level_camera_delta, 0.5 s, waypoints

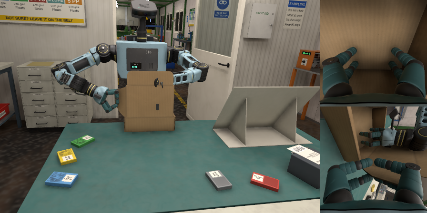R -174 359 1012, 91 41 -6, 42 -91 7, 2, tips 19 -9 109, 19 9 109, -19 8 108, -19 -9 109. L -5 471 1046, 0 100 -4, 99 0 15, 75, tips 19 46 130, 19 -44 130, -19 -46 131, -19 45 131. Base. Camera 1347, 1 34 94, 100 -4 0

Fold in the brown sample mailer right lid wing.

R570500520500499505501t500500500i500501500m500503501r500500500 L501511500499500500499t500498502i500499502m500500500r500500500 B500499500
